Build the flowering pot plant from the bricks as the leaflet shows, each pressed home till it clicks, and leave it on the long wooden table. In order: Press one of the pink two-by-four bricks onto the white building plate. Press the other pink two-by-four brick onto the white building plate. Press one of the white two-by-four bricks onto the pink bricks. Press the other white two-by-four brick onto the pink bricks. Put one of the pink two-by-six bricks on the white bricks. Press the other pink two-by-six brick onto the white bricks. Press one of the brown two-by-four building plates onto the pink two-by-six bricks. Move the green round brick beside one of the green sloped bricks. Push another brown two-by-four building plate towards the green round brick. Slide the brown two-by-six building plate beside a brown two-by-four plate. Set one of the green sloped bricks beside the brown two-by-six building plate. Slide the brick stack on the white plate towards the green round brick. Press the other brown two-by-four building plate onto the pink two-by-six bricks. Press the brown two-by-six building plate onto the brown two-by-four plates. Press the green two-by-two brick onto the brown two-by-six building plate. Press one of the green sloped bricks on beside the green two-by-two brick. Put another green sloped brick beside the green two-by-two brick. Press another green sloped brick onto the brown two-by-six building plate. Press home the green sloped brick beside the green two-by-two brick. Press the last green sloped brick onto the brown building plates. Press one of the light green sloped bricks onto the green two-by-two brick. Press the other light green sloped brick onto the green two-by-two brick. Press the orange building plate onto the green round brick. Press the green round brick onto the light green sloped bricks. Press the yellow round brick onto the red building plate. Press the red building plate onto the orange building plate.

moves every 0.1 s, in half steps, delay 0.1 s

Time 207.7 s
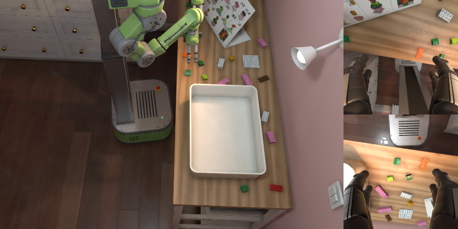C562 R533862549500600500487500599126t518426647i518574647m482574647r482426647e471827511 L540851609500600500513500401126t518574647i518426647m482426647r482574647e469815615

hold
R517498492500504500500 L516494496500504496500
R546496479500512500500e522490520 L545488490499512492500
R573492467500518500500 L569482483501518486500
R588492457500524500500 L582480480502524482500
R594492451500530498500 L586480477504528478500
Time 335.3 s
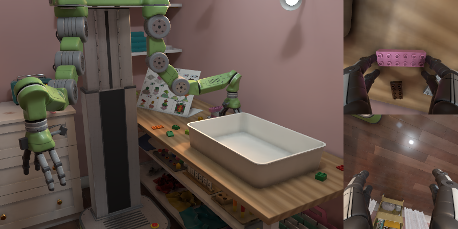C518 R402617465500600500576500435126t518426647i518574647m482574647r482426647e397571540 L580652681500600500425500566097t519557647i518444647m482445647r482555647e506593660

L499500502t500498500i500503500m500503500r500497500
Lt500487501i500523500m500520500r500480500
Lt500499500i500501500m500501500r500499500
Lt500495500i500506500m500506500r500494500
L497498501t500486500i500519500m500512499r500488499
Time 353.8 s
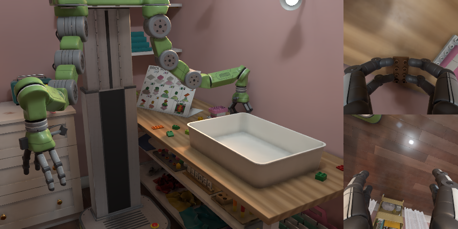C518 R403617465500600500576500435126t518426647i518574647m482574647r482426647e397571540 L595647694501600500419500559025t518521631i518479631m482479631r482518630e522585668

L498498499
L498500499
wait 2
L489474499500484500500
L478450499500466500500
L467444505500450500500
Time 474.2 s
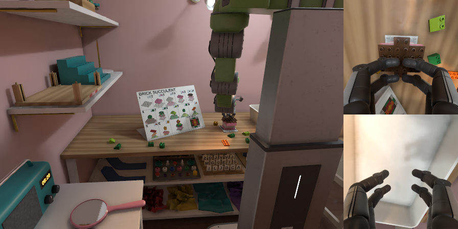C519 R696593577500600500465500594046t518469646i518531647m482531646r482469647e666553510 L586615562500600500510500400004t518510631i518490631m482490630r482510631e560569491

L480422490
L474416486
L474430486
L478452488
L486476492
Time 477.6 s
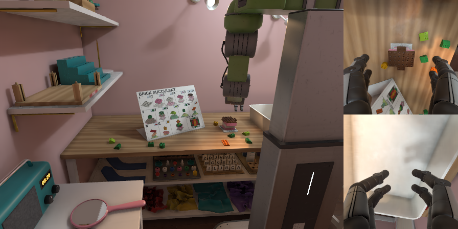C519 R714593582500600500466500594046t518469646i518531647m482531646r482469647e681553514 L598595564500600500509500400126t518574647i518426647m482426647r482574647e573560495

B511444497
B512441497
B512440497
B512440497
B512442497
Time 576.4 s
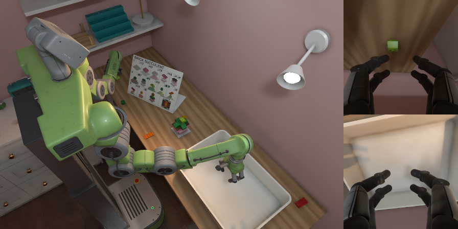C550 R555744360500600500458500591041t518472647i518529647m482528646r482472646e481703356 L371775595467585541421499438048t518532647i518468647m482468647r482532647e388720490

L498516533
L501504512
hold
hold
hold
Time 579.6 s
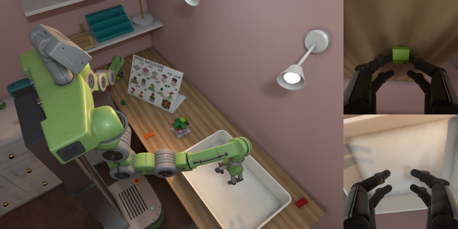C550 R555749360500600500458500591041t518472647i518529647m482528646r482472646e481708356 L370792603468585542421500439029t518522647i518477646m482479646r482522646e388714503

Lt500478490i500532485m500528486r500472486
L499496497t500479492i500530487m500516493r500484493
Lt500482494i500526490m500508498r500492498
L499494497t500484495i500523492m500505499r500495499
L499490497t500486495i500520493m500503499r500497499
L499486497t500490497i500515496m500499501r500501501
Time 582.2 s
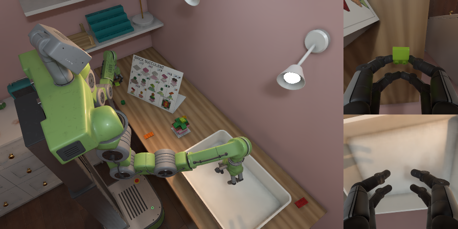C550 R555749360500600500458500591041t518472647i518529647m482528646r482472646e481708356 L379779567492599511408497460025t518520646i518479646m482495641r482505641e385726484

L539488407484524491500
L555486407491528495500
L570482413495530497500
L585482423496532500500
L594480435497532501500
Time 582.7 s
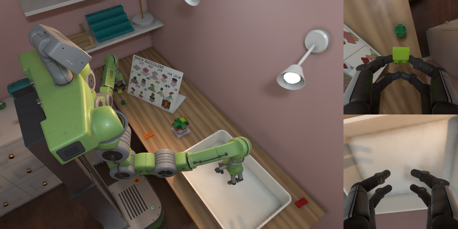C550 R555749360500600500458500591041t518472647i518529647m482528646r482472646e481708356 L392776544500600501402501483025t518520646i518479646m482495641r482505641e387730468

L599480442498532499500
L599480447498532499500
L597480446498534499500
L597480443498534499500
L597480439498534499500
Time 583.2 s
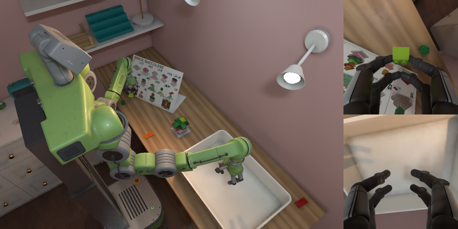C550 R555749360500600500458500591041t518472647i518529647m482528646r482472646e481708356 L418770528500600501401500512025t518520646i518479646m482495641r482505641e393729458

L596480436498534499500
L594480435498532499500
L591480433498532499500
L589478432499532497500
L590478430499532497500
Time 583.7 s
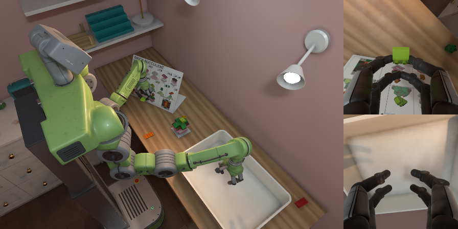C550 R555749360500600500458500591041t518472647i518529647m482528646r482472646e481708356 L443765511499600500409499542025t518520646i518479646m482495641r482505641e398727453

L585480430501530494500
L580482432504528488500
L570484433509526484500
L564484437513522480500
L559486441517520477500
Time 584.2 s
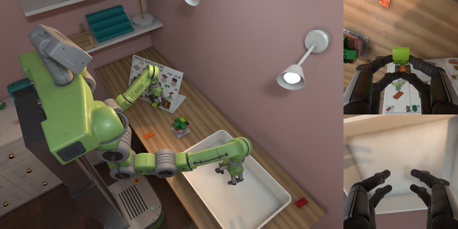C550 R555749360500600500458500591041t518472647i518529647m482528646r482472646e481708356 L466760493506600504424502565025t518520646i518479646m482495641r482505641e403727449

L557488444518518475500
L556490446519518474500
L556492446519516474500
L556492446520516476500
L557492444521516477500
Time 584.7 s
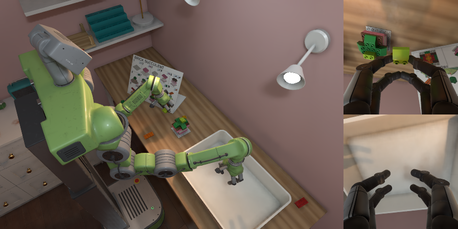C550 R555749360500600500458500591041t518472647i518529647m482528646r482472646e481708356 L482757478529594518436505577025t518520646i518479646m482495641r482505641e401735443

L557498444520514479500
L554506445516512483500
L543516457511508488500
L530524473507506492500
L513518489
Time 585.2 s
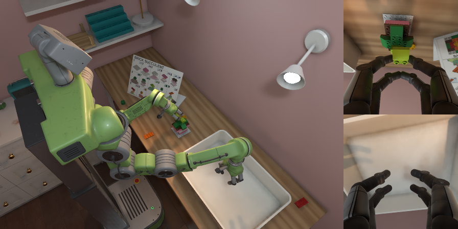C550 R555749360500600500458500591041t518472647i518529647m482528646r482472646e481708356 L498758464545585528446501584025t518520646i518479646m482495641r482505641e400739438

L501506498
hold
hold
hold
hold
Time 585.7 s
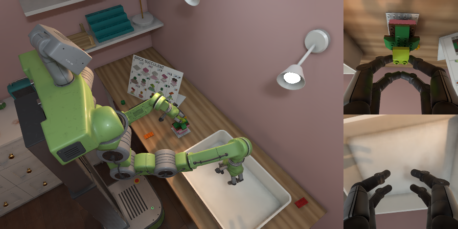C550 R555749360500600500458500591041t518472647i518529647m482528646r482472646e481708356 L500760463547584528447501585025t518520646i518479646m482495641r482505641e400739438

Le488478501
L496500503
hold
L496498503
hold
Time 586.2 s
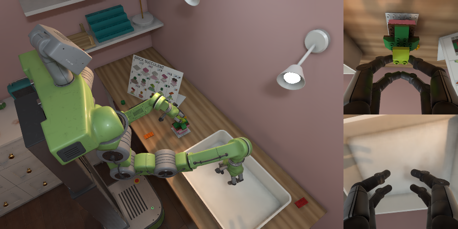C550 R555749360500600500458500591041t518472647i518529647m482528646r482472646e481708356 L500761463547584528447501585025t518520646i518479646m482495641r482505641e400739438

hold
L497516501503500499500
L497530501504500497500
L498530499
L498522499
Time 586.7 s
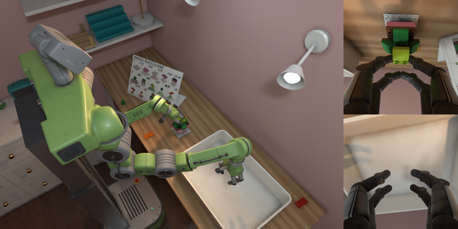C550 R555749360500600500458500591041t518472647i518529647m482528646r482472646e481708356 L500765463548583530447500585025t518520646i518479646m482495641r482505641e398739438

L497512501
L497506501
L497502501
hold
hold
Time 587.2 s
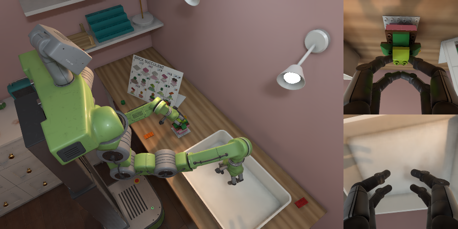C550 R555749360500600500458500591041t518472647i518529647m482528646r482472646e481708356 L500767463548583530447500585025t518520646i518479646m482495641r482505641e397740438

hold
L500500500
L502500501501498498500
hold
L497502501
L497504501
L497506501
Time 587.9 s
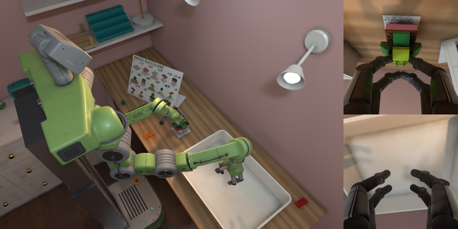C550 R555749360500600500458500591041t518472647i518529647m482528646r482472646e481708356 L500768463548582531447500585025t518520646i518479646m482495641r482505641e397740438

L497508501
L497512501
L497516501
L499520502
L499522502
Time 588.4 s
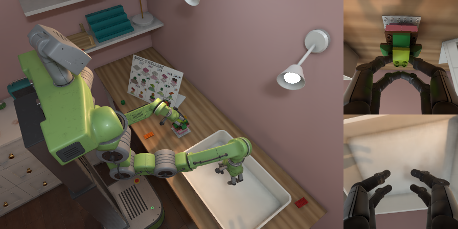C550 R555749360500600500458500591041t518472647i518529647m482528646r482472646e481708356 L500769463548582531447500585025t518520646i518479646m482495641r482505641e397740438

L499526502
L501526503
hold
L499520502
L499514502
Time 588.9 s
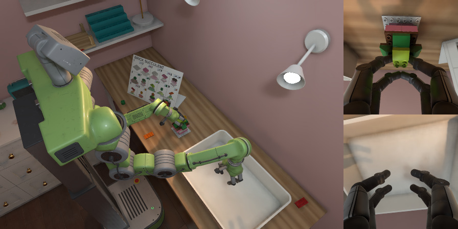C550 R555749360500600500458500591041t518472647i518529647m482528646r482472646e481708356 L500769463548582531447499585025t518520646i518479646m482495641r482505641e397740438

L497508501
L496504500
hold
hold
hold
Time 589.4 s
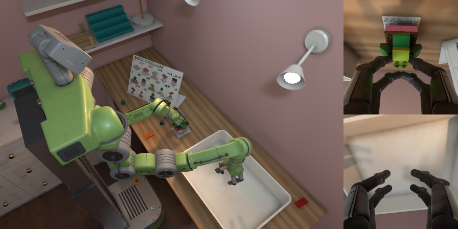C550 R556749360500600500458500591041t518472647i518529647m482528646r482472646e481708356 L500769463548582531447500585025t518520646i518479646m482495641r482505641e397740438

hold
Lt500479491i500531486m500516491r500484491
Lt500493498i500511497m500506498r500494498
L497504501t500501500i500500501m500499500r500501500
Lt500501500i500499500r500501500
L497504501t500501500i500498500m500499500r500501500
Lt500501500i500497500m500498500r500502500
Lt500505500i500494500m500492501r500508501
Lt500509500i500491501m500484503r500515503
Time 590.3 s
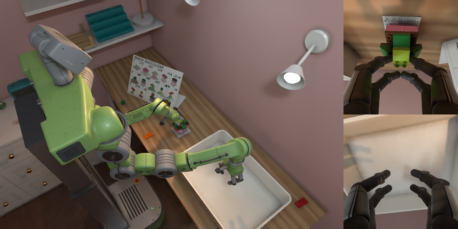C550 R555749360500600500458500591041t518472647i518529647m482528646r482472646e481708356 L500769463548582530447500585030t518523646i518477646m482492642r482509642e397740438

Lt500510500i500490501m500483504r500516504
Lt500505500i500490501m500487503r500512503
Lt500499500i500491501m500493502r500507502
Lt500496500i500492501m500496501r500504501
Li500502501
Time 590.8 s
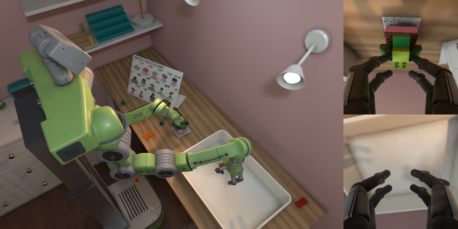C550 R555749360500600500458500591041t518472647i518529647m482528646r482472646e481708356 L500770463548582530447500585049t518531646i518466646m482474646r482526646e397740438

L497496501i500506500
hold
Lr500501500
L497496501
L497488501
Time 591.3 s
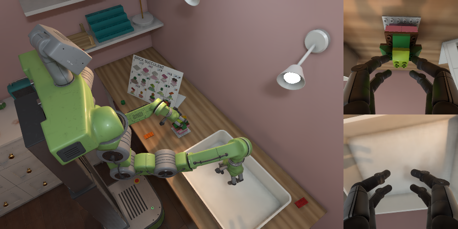C550 R555749360500600500458500591041t518472647i518529647m482528646r482472646e481708356 L500769463548582530447500585042t518528646i518470647m482472646r482528646e397740438

L498478499
L498472499
L498472499t500498500i500503500m500502500r500498500
L497482501499500502500t500492500i500508500m500508500r500492500
Lt500489500i500512500m500511500r500489500
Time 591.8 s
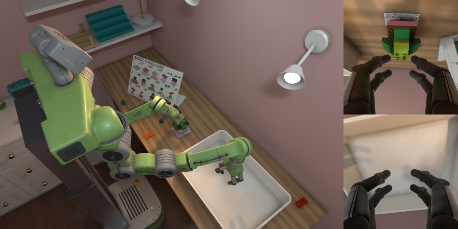C550 R555749360500600500458500591041t518472647i518529647m482528646r482472646e481708356 L500764463548582530447500585039t518527646i518472647m482473646r482527646e398740438

L499498502497500501500t500489500i500512500m500511500r500489500
L499498502496500503500t500489500i500512500m500512500r500489500
Lt500497500i500505499m500505499r500495499
L497500501499500502500t500489495i500517493m500517493r500483493
L497500501499500502500t500497500i500503500m500503500r500497500
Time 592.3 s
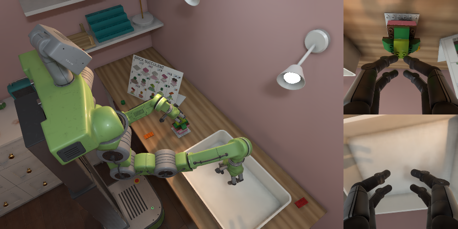C550 R555749360500600500458500591041t518472647i518529647m482528646r482472646e481708356 L500763463546584529447500585009t518513646i518488646m482488646r482513646e400739438

L499498502498500504500t500495498i500508497m500507497r500493497
Lt500488494i500517491m500518491r500483491
Lt500502501i500499501m500498501r500502501
Lt500501501i500500501m500500501r500500501
Lt500501501i500498501m500499501r500501501
L496500500t500502501i500497501m500497501r500503501
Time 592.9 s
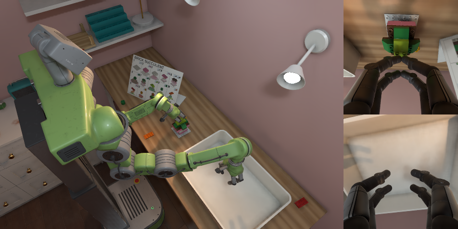C550 R555749360500600500458500591041t518472647i518529647m482528646r482472646e481708356 L501763464545585528447500585000t518509645i518494645m482493645r482508645e401739438

L496506500t500496499i500506498m500507498r500494498
L498512499501500498500t500501501i500497502m500497502r500502502
L498514499t500498499i500503499m500503499r500497499
L496518500t501502501i500496501m500496501r500502501
L497526501t501503502i500496501m500497501r500502501
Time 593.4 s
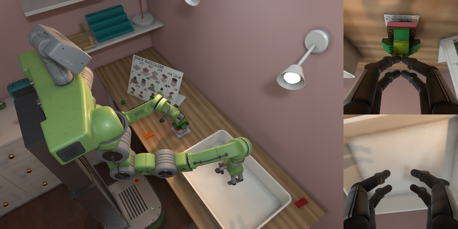C550 R555749360500600500458500591041t518472647i518529647m482528646r482472646e481708356 L500765463546584529447500585000t517508645i518494645m482493645r482508645e400739438

L497530501
L498536499t501502501i500501500m500503499r500498499
L500542500t501499500i500506498m500509497r500492497
L500542500t502496499i500509497m500512495r500489495
L500538500t502494499i500512495m500513494r500487494
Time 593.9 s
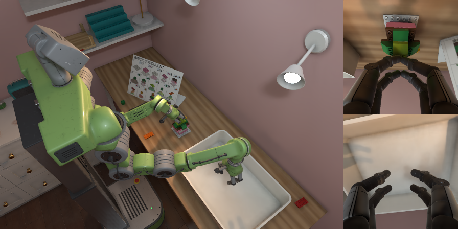C550 R555749360500600500458500591041t518472647i518529647m482528646r482472646e481708356 L500765464546584530447499585000t516507643i518494644m482494645r482507645e400739438

L500528500t502493498i500514493m500514492r500485492
L501518498r500486493
L501508498m500514493
L499498497m500513493
L498488499i500512494
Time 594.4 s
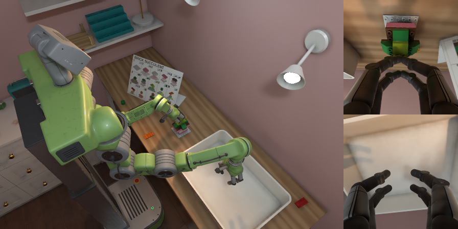C550 R555749360500600500458500591041t518472647i518529647m482528646r482472646e481708356 L500765464545585529447499585000t517507643i518496644m482495645r482506645e401739438

L498482499t501493498m500512494r500487494
Lt501494498i500510495m500511495r500489495
L496494500t501503502i500494502m500495502r500504502
hold
Lt500503502r500504502
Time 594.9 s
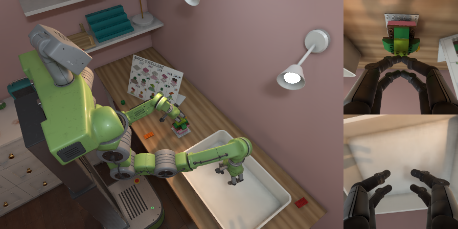C550 R555749360500600500458500591041t518472647i518529647m482528646r482472646e481708356 L500763463545585528447500585001t519509646i518492646m482492646r482508646e401739438

Rr500499500 Lr500502501
Rt500493502i500506502m500507502r500493502
Rt500479504i500521503m500521504r500479504
Rt500465502i500533502m500532502r500465502
Rt500464498i500535498m500537498r500463498
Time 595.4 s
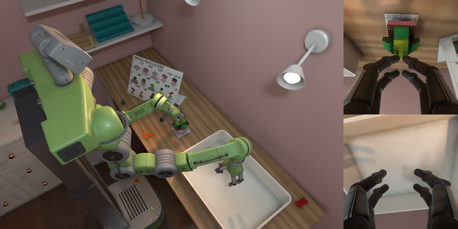C550 R555749360500600500458500591068t518457650i518541650m482541650r482458650e481708356 L501763463545585528447500585004t518510647i518490646m482490646r482510647e401739438

Ri500526496m500527496r500474496
Rt500488497
hold
hold
Ri500501500
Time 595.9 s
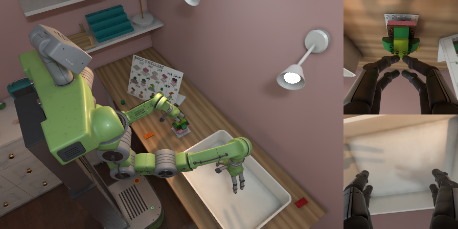C550 R555749360500600500458500591126t518426647i518573647m482574646r482426647e481708356 L501763463545585528447500585004t518510647i518490646m482490646r482510647e401739438

R494496503t500504500i500497500m500497500r500503500 L495494502t500503500i500497500m500497500r500503500
R484488517t500510500i500491500m500491500r500508500 L483474514497498501500t500508500i500491500m500491500r500509500
R470480534t500512500i500488500m500488500r500512500 L468458530497496501500t500513500i500486500m500486500r500514500
R454484555t500510500i500489500m500488500r500511500e464488517 L442468553494494503500t500516500i500483500m500483500r500517500e496496503
R442494569t500507500i500489500m500489500r500511500e475492512 L420488573490490506500t500513500i500486500m500486500r500514500e468498508
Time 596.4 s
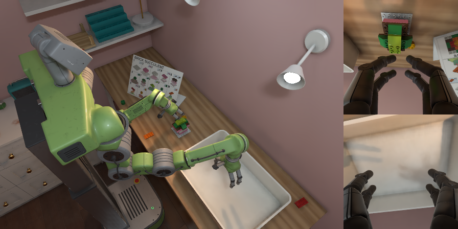C550 R552747365501600500458500591110t518437647i518563647m482563647r482437647e479708357 L496757468544585528445501584025t518521647i518480646m482480646r482520647e400738439

R438502573500498500500t500506500i500489500m500488500r500511500e456508519 L412504582487486507500t500508500m500491500e478498504
R438508573t500505500i500489500m500488500r500511500 L412512582486484509500
R438512573t500506500i500489499m500488499r500511500 L416516580486484509500
R441512572501498503500t500507499i500489494m500488493r500511495 L419514579486484509500
R441514572t500508500i500488490m500488488r500511491 L417516578487482511500
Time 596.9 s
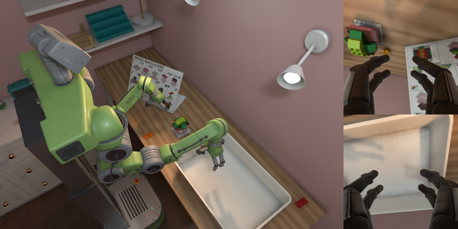C550 R536748385501600499457501590083t518447647i518546646m482545646r482453647e466710362 L474759489536591522435508576047t518531647i518469646m482469647r482531647e393738441

R441514572502498501500t500509499i500487486m500488486r500512485 L417516578486482513500
R441514572t500509495i500489489m500489490r500511488 L416518575486480513500
R441514572502498501500t500509491i500490494m500490495r500511493 L416516575487480511500
R441514572t500509488i500491498m500491499r500510498 L414518572487480511500
R441514571502498501500t500511489i500494500m500495500 L412518566488480514500
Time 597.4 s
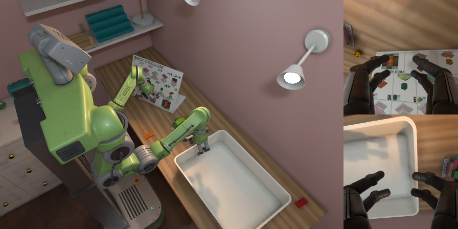C550 R520752405501600500455501589050t518462640i518527631m482526631r482472631e458714365 L451763509524596514423510563047t518531647i518469646m482469647r482531647e393736445

R441514571502498501500t500510493i500495500m500495500r500505500 L408522562488480514500
R440514570t500508497i500495500m500496500r500505500 L405522558488480514500
R438514569502498501500t500508499 L403524550491482513500
R436514568 L399526541492482514500
R433518561502498501500t500505500 L394530532492482514500
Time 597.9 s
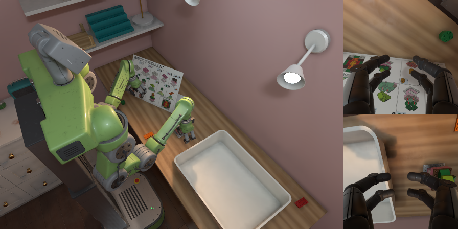C550 R504757424501600500454501589027t518476631i518519631m482520631r482480631e455719370 L426770525511599506412507547047t518531647i518469646m482469647r482531647e392734453

R432518559502498501500t500504500 L394534524493484512500
R428520557t500500499i500497499m500497499r500503499 L397540519493486512500
R426520553502498501500t500502498i500493497m500493497r500507497 L406542515494486511500e486496506
R424524548t500501500i500501500m500500499r500499500 L431542510496490507500
R423526542502498501500m500502501 L457538504500496504500
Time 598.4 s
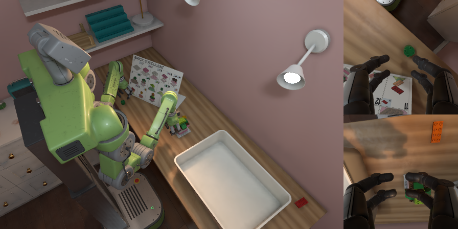C550 R485762440501600500453501588019t518480630i518515629m482515629r482485629e451724375 L399780531502600500406502534047t518531647i518469646m482469647r482531647e388733456

R420528534 L482524499501498503500
R419528529502498501500
R416532525 L499498497
R418536522502498501500
R422544519
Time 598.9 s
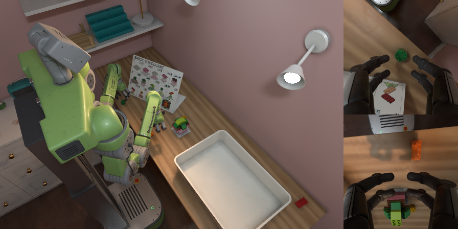C550 R463771450501600500451501587022t518481631i518519631m482518631r482481631e446729378 L395785531500600500406501533047t518531647i518469646m482469647r482531647e387734456

R427552517501498503500
R443554513 L501498498
R461554509
R479548505
R491538500
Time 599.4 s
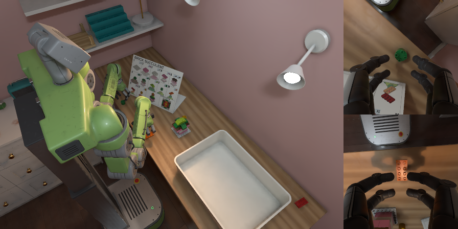C550 R447786454500600499450501587022t518481631i518519631m482518631r482481631e441736379 L396785532500600500406500533047t518531647i518469646m482469647r482531647e388734456

R497520496
hold
hold
hold
hold
R502500496 L500498496
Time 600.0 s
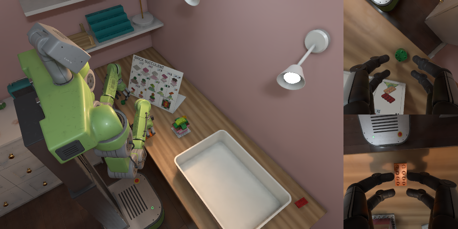C550 R447788454500600500450500587022t518481631i518519631m482518631r482481631e441736378 L396785531500600500406501533047t518531647i518469646m482469647r482531647e388734456

hold
L500498496
hold
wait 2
R499516497501498498500
R498534499
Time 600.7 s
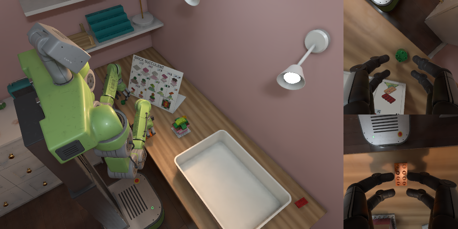C550 R447789454500600500450500587022t518481631i518519631m482518631r482481631e441737378 L396785531500600500406501533047t518531647i518469646m482469647r482531647e388734455

R499534497
R499524497
R499516497
R499512497
R501508498
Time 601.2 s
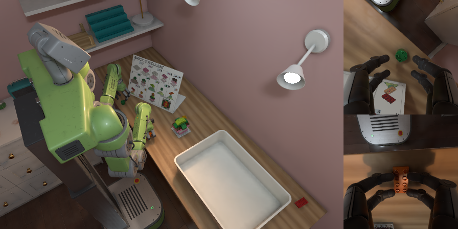C550 R447796454500600500450500586022t518481631i518519631m482518631r482481631e441738377 L396785531500600500406501533047t518531647i518469646m482469647r482531647e388734455

hold
R499500497
R499500497t500504500i500497500m500497500r500503500
Rt500506500i500495500m500495500r500505500
Rm500495500r500505500
Rt500500499i500498499m500498499r500502499
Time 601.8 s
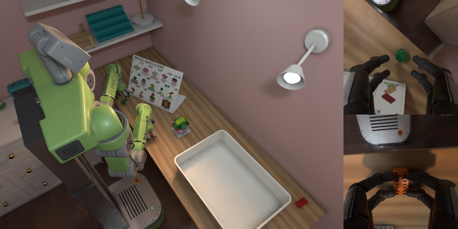C550 R447797454500600500450500586019t518483631i518518631m482517631r482482631e441738377 L396785531500600500406501533047t518531647i518469646m482469647r482531647e388734455

Rt500502498i500495497m500495497r500505497
Rt500503497i500494496m500494496r500506496
Rr500506497
R499496497i500495497
R499490497
R498484499
